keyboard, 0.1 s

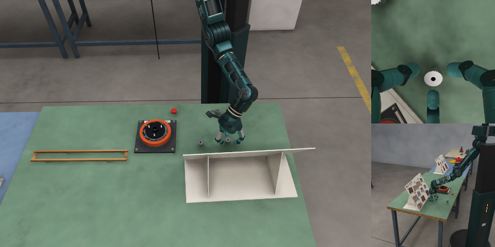R 144 1031 758, 0 100 0, 82 0 57, 42, tips 0 -30 153, 25 15 152, -25 15 152. Base. Camera 1859, -3 77 64, 100 4 0

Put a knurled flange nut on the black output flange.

> f2
